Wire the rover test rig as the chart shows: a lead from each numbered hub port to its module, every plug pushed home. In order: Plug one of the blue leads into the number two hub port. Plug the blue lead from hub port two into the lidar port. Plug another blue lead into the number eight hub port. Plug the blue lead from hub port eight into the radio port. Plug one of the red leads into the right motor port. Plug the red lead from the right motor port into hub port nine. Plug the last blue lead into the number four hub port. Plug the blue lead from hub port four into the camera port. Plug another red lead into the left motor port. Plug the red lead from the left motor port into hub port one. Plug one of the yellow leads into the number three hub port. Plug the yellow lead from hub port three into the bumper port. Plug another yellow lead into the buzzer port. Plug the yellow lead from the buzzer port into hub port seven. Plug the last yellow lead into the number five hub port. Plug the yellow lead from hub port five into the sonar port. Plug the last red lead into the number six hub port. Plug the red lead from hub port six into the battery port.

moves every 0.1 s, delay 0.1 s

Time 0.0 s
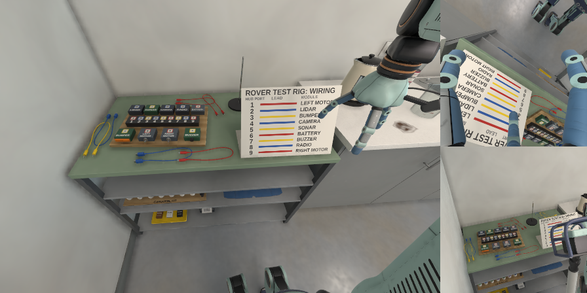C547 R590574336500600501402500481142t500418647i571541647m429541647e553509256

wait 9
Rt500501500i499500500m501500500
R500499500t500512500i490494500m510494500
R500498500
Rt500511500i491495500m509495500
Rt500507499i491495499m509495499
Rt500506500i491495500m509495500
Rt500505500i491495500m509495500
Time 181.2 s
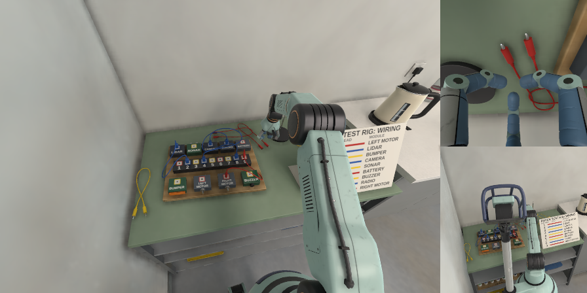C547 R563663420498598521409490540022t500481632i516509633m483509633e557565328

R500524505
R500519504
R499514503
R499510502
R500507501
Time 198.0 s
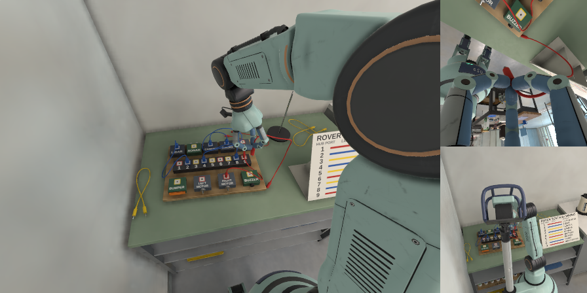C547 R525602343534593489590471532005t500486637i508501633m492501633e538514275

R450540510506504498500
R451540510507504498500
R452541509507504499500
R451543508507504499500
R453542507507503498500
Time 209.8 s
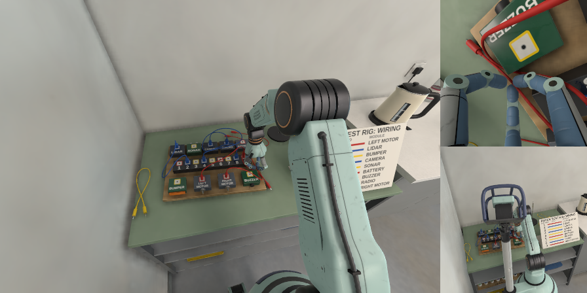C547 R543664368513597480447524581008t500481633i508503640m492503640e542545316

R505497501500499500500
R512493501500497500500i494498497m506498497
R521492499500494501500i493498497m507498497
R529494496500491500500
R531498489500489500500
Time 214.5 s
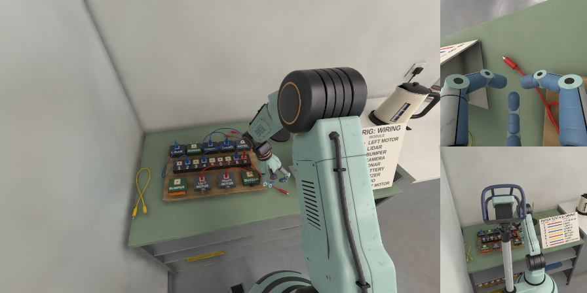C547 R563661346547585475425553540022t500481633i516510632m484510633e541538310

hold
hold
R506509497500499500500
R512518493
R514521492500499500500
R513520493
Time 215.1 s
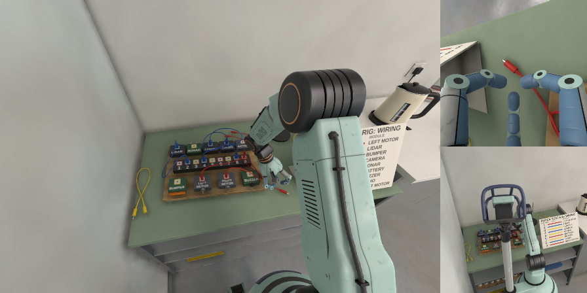C547 R565664345547585475425553539022t500481633i516510632m484510633e542539311

R509517495
R505513497
R502510499
R501508500
hold
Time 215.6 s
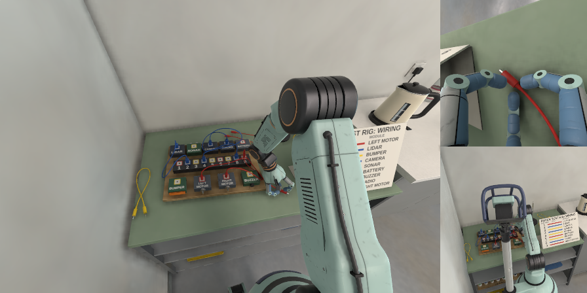C547 R569673342547585476425553539022t500481633i516510632m484509633e544544316

R500502500
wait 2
R500503500t500505500i496499501m504498501
hold
R501503500i496499501m505499500
Rt500499500i495499500m505498500
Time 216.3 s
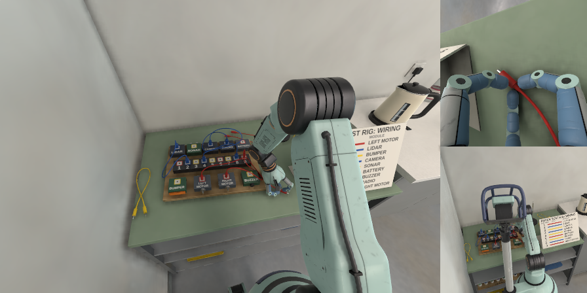C547 R569674342547585476424553539016t500483633i514507633m487507633e544544316

Ri495498500m505498500
Ri495498500m505498500
Ri495498500m505498500
Rt500502499i497500498m503499497
Rt500504498i495499496m505498496
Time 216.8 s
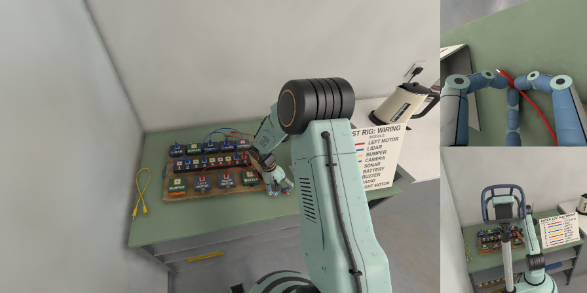C547 R569674343547585476425553539011t500482633i510504634m491504634e544544316

R501502499t500505498i494499495m506498495
R501498499
R501494499t500502500i495499497m506498496
R500489500t500502499i495498497
R500485500t500502500i494498497m507498496
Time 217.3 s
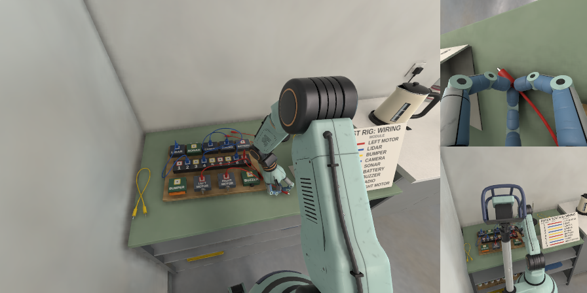C547 R570672342547585476425553539007t500486631i509504632m491503632e544543315

R500475500t500503499i493497496m507497495
R500469500i492497495m508497495
R500479500t500503499i491496495m509496494
R500493500t500504498i491496494m510496493
Ri490496493m511496492
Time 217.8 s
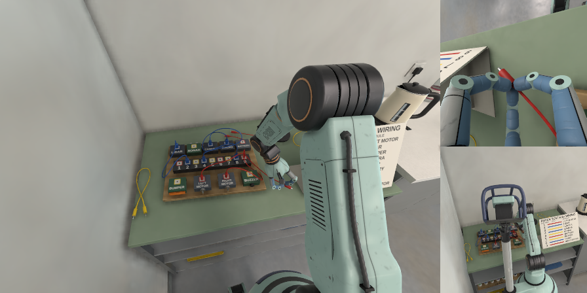C547 R569661342547585476424553539005t500488630i509504633m491503633e544536309

R500500500t500504498i489496492m512495491
Rt500503499i488496492m513496491
Rt500498506
Ri491497495m508497495
hold
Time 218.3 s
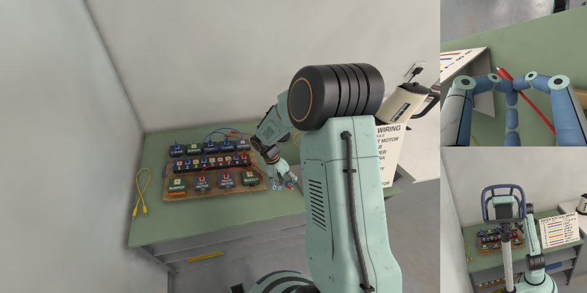C547 R570661342547585476425553539002t500490631i509502633m492502633e544536308

Rt500496506
Rt500495506
Rt500494506m509498493
hold
hold
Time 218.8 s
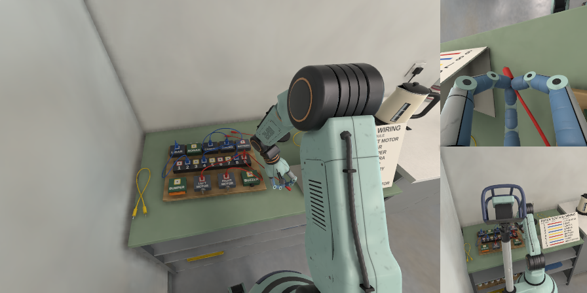C547 R570661342547585476425553539004t500487637i508500633m491500633e544536308

hold
hold
hold
hold
hold
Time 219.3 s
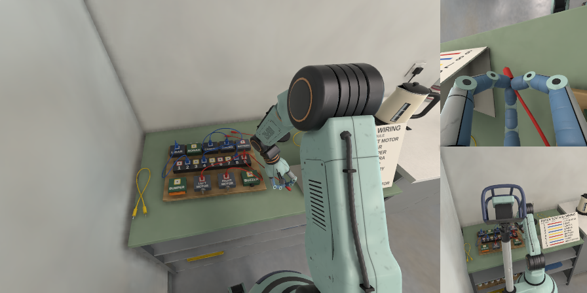C547 R570661342547585476425553539004t500486637i508500633m492500633e544536308

hold
R493474498505510497500
R485448497511521495500
R481440495513525494500
R479441496513526494500
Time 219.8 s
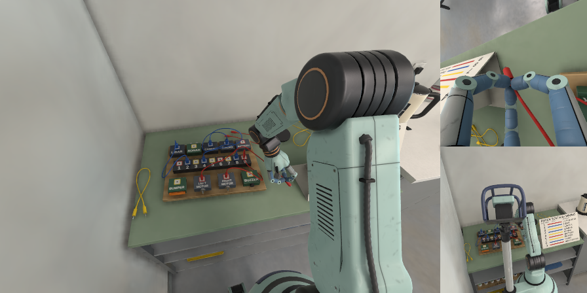C547 R565646341546585476437551559004t500486637i508500633m492500633e544529302

R473443500513527495500
R466448504513527495500
R457457509514528496500
R450466513515527496500
R446473516514526497500
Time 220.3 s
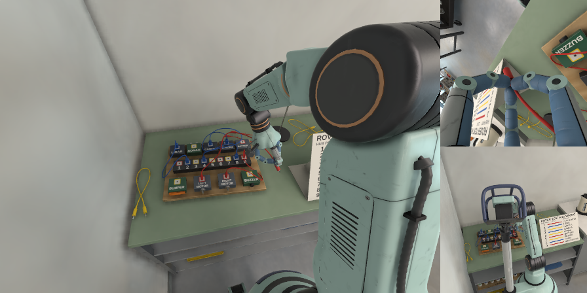C547 R544617344541588477485532594004t500486637i508500633m492500633e540519286

R443477518514525497500
R441481519514525498500
R442484519514524498500
R441487520514524498500
R440490519514524499500
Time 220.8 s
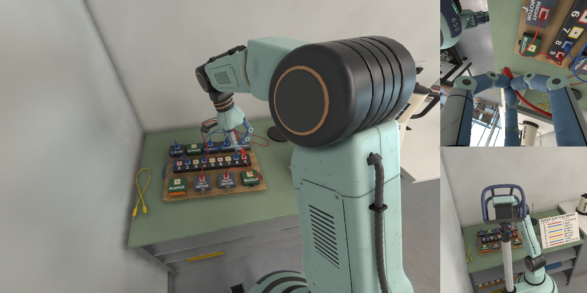C547 R515608353536591482527508596004t500486637i508500633m492500633e531523290

R439493519515524499500
R440498519515525499500
R440505519516526499500
R443514518516525498500
R446527517515525498500
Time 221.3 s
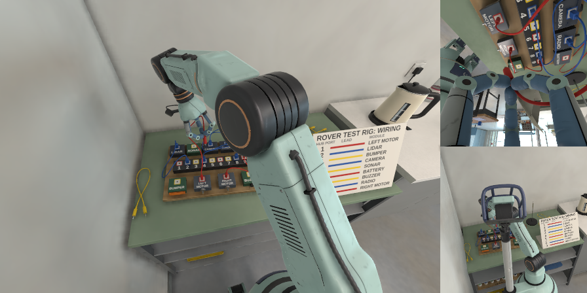C547 R479607364533594493571481568004t500486637i508500633m492500633e511540300

R451538516514524499500
R456546515514523499500
R461549513514522499500
R464554511514522500500
R467553508514520501500
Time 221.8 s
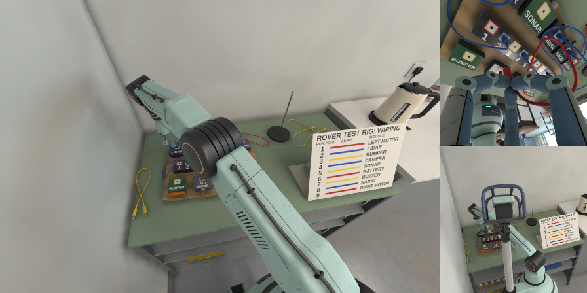C547 R458629371534594501590468529004t500486637i508500633m492500633e496562306

R481542505509511501500
R494531502503503500500
R499521501
R500516501
R500508501
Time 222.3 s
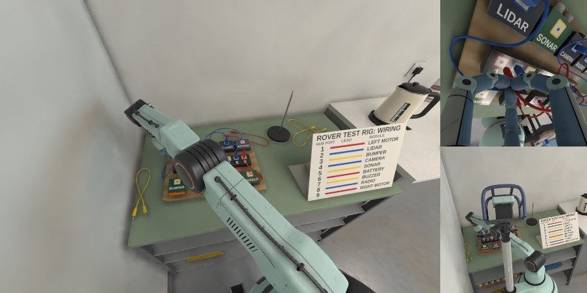C547 R451648373534594505593466513004t500486637i508500633m492500633e490580307

R500503500
hold
hold
hold
R499503499501500501500
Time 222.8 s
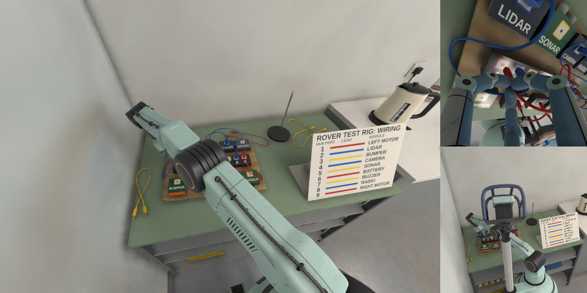C547 R451649373534594505593466513004t500486637i508500633m492500633e490580307

R500506497502500502500
R500506497
R500504498
R500505500
R500505500
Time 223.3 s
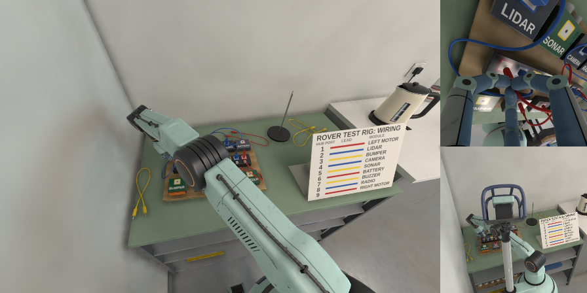C547 R451651372532594507594467512004t500486637i508500633m492500633e490575307

R500505500
R500505500
hold
hold
R500505500
R500507500
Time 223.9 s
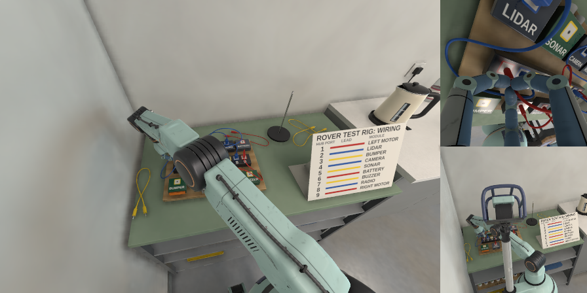C547 R451653372532595507594467512004t500486637i508500632m492500632e490576307

R500509500t500501499
R501509501t500500499i493499496m507499496
R501510501t500499499
R501511501
R500512500t500498499i493499497
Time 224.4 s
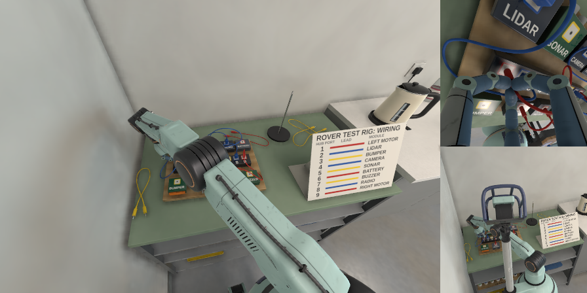C547 R450654372532595507594468512004t500487635i508501631m492501631e490577307

R500510500m507499497
R500510500
R500509500499500500500t500501502
Rt500502503
Rt500503503
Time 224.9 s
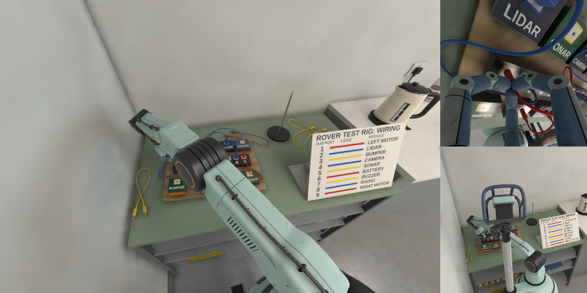C547 R450656372532595507594468512004t500487633i508501631m492501631e490578308

Rt500501504
Rt500495498i505506501m495506501
R501504500t500486497i512510500m488510500
R501500500t500484497i514511500m486511500
R501496500t500489499m487509500
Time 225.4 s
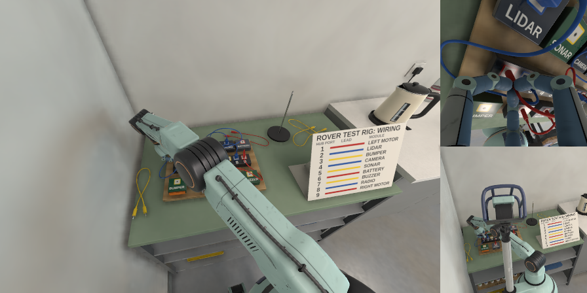C547 R451656372532595506594468512018t500482632i514508632m486508632e490578307

R501496500t500498500i503501500
R500497500t500503501i499498501m500499501
R499495500m503497501
R498489500m504497501
R497482499m503498500
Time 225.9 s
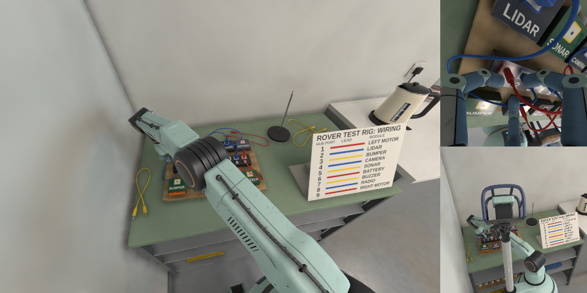C547 R451653372532595506594468512030t500478632i520511633m479512633e490576307

R493474499i499500500
R489469499
R492480498500500500500
R498494499
hold
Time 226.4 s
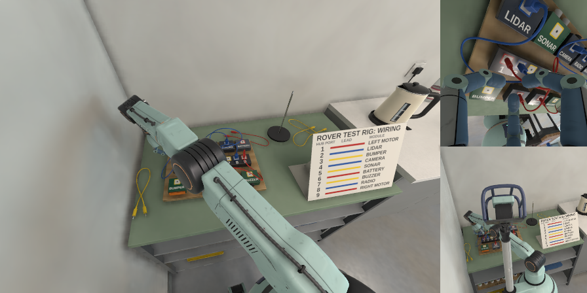C547 R447641371531595507594468512027t500479632i519511633m481511633e489577306

hold
hold
hold
R482483482t500499500i501500500m499500500
R469470466500498500500
R480481473498486497500
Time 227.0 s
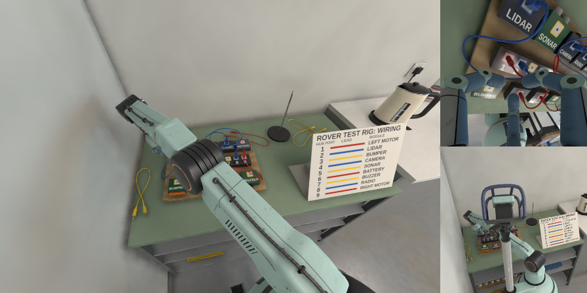C547 R442636366531595507594468513028t500478632i519511633m481511633e485575301

R498499488495474494500
R507508494493469493500
R508508492493468494500
R506508490494468494500
R505509489494468493500
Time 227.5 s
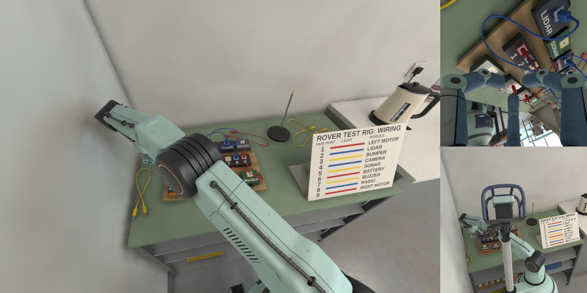C547 R441636360536592514575463555029t500478632i519511633m481511633e486565297

R504509489495467494500
R502509488495467495500
R500509485495467495500
R498510484495467495500
R494510483495467496500
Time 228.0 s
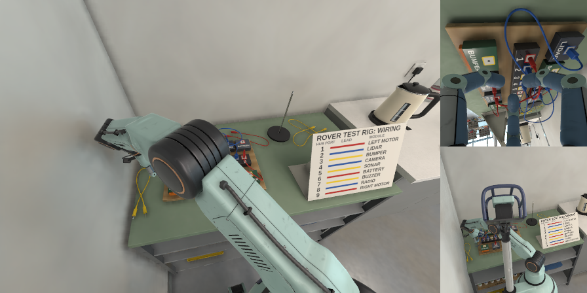C547 R443641353533590528523464590029t500478632i519511633m481511633e489552290

R491510481495467497500
R488510479496467497500
R486511478496467497500
R485511478496467497500
R485511477497467498500
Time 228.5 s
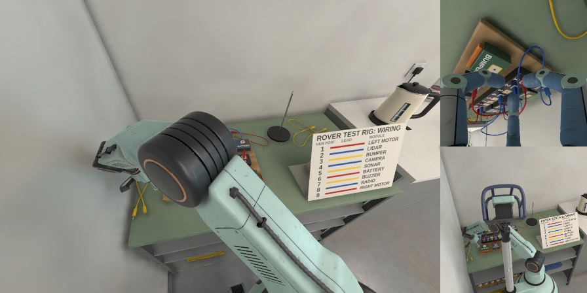C547 R437647343518591537461472588029t500478632i519511633m481511633e490544284

R484511476497467498500
R484511475497466498500
R485511475498467498500
R486512475498467498500
R489512476499467498500
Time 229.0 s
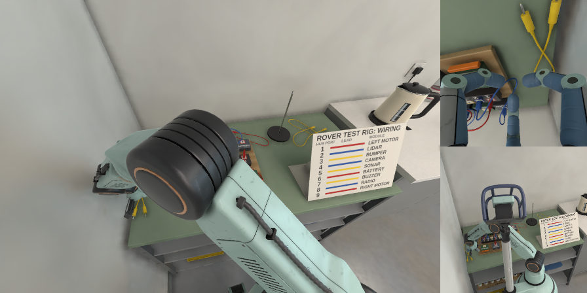C547 R428653329497592538415478547029t500478632i519511633m480511633e491539278

R492512477499466498500
R495512477500466498500
R497511479500469499500
R499506487500481500500
R500502496500494500500
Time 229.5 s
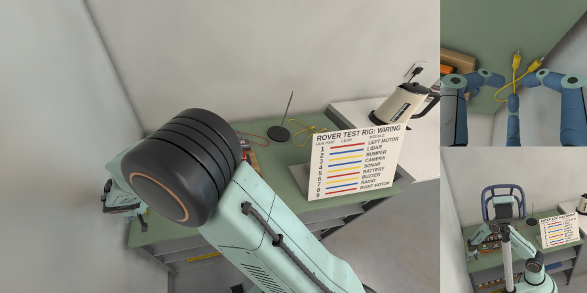C547 R423660316478593530403481487029t500478632i519511633m480511633e492537276

hold
hold
R498510504499500500500
R496520507499499500500
R495524508
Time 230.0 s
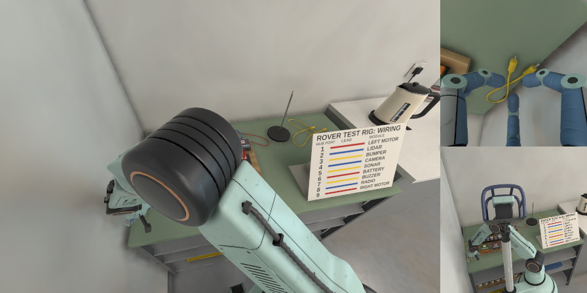C547 R423663316477593528404481481029t500478632i519511633m480511633e490540278

R495523507500499500500
R495519506
R497514504
R499509502
R500507500
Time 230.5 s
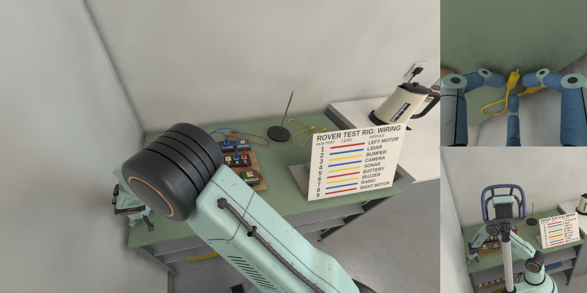C547 R421673319476593528404482480029t500478632i519511633m480511633e486547281

hold
Rt500499501
hold
Rt500498502i502500502
Rt500503502i498498502m505498500
R500504501t500504501i497498501
Ri497497501
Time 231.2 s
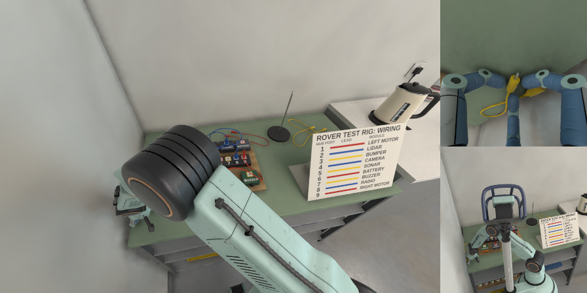C547 R420674319476593528404481480027t500479632i518511632m481511633e485548281

Rt500503501i497497501m500499500
Rt500502501i497497501m499500500
Rt500499501
Ri500499499m503498498
Rt500501499i497497497m507496496
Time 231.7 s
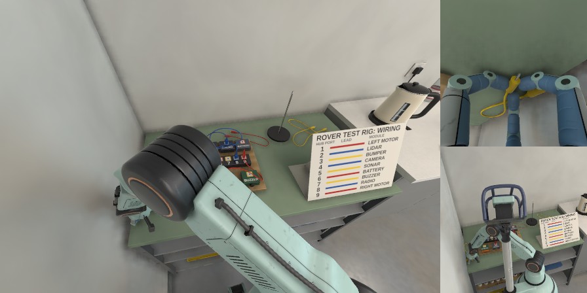C547 R420674319476593528404481480017t500484632i512508632m484510633e485548281

R500502500t500504497i495495495m510494494
Rt500504498i494495496
Rt500505498m506495496
R500497500i496496498m505495497
R500493500
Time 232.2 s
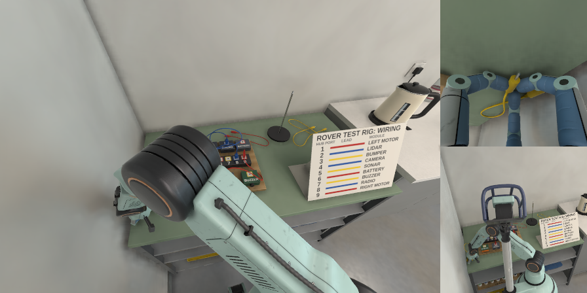C547 R421675319476593528404481480013t500484630i510507630m488508631e485548281

R500489500
R500487500
R500487500
R501489500499502500500i497495497m504494496
R504489501496513502500
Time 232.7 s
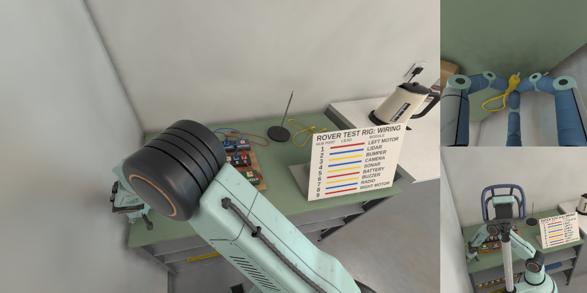C547 R421668319476593528404481481012t500484631i510507631m488508632e488544280

R508489501493525504500
R510489500492531505500
R510490500492533504500
R510489499491533504500
R510489497491532504500
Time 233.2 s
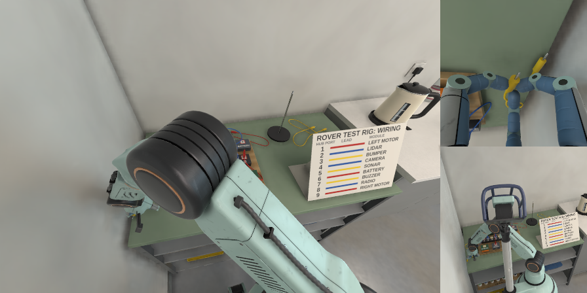C547 R425663319482595526407475526012t500484631i510507630m488508632e491540279

R510489496492532504500t500506497i498494497m504493496
R510489495492532504500
R510489495491531503500
R510488495491532503500
R511487495491533503500
